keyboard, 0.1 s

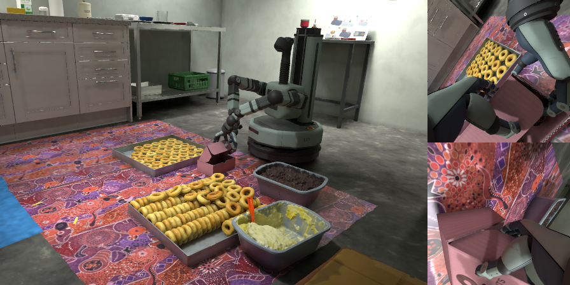R 109 714 2031, -70 54 -47, 71 45 -54, 64, tips 14 -1 105, 18 76 105, 3 74 105, -10 78 102. L 76 677 1992, 5 100 -4, 72 -7 -69, 64, tips 13 0 104, 18 -77 106, 3 -77 105, -11 -78 102. Base. Camera 834, 1 31 95, 100 -4 0

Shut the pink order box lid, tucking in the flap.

R> x14 thumb 0 -6 -1 index 0 4 0 L> x2
